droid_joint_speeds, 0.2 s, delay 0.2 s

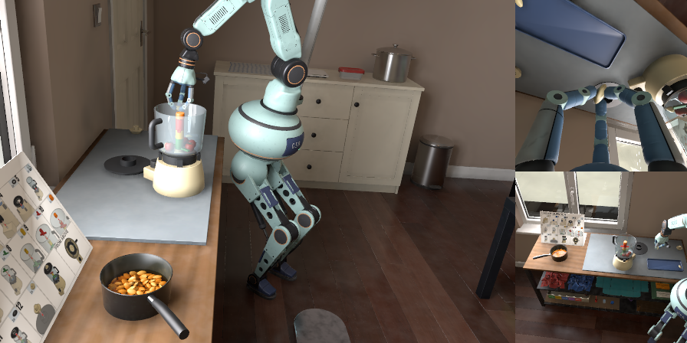R joints 117 25 115 16 35 -74, -238 -435 216, -8 -16 -98, 58 -81 9, 13, tips 0 -16 146, 12 7 145, -12 7 145. Torso joints 206. Base. Camera 931 -1665 694, -50 77 -39, 82 57 9

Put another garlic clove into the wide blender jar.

[-0.36, -0.06, -0.42, -0.33, 0.25, 0.89, 1.00, 0.000, 0.000, 0.000, 0.000, 0.000, 0.000, 0.000, 0.000, 0.000, 0.000, 0.000, 0.000, 0.00]
